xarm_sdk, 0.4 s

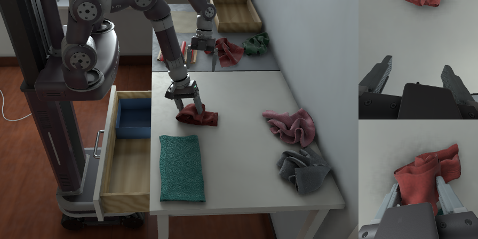R 435 -148 167, 30 -14 -94, 87 -36 33, 66. L 489 38 243, -7 -34 -94, -97 25 -2, 94. Base. Camera 320 -1126 1015, 5 74 -67, 100 -5 2
right.set_servo_cartesian([434.9, -148.5, 166.8, 160.8, 0.5, 67.2])
right.set_gripper_position(593)
left.set_servo_cartesian([488.9, 38.5, 242.9, -178.8, -20.1, -104.9])
left.set_gripper_position(850)
base.move(0.0, 0.0, 0.0)

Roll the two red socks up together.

right.set_servo_cartesian([443.8, -152.0, 162.6, 160.8, 0.5, 67.2])
right.set_gripper_position(413)
left.set_servo_cartesian([489.1, 38.3, 242.7, -178.8, -20.1, -104.9])
left.set_gripper_position(846)
